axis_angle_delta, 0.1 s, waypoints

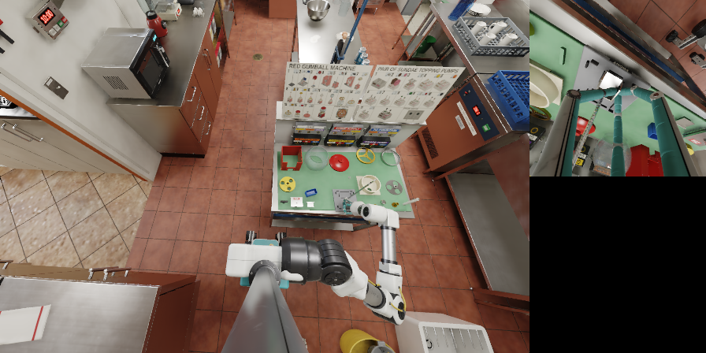R 342 -492 936, 38 2 -92, -6 100 -1, 0, tips 0 -8 199, 4 3 199, -4 3 199. Base. Camera 30 -8 2024, 40 3 -92, 6 -100 -1

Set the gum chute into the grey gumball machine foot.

position: 0.0 0.0 0.0; thumb: 0.0 0.4 -0.1; index: -0.5 -0.3 -0.2; middle: 0.5 -0.3 -0.1
base: 0.0 0.0 0.0
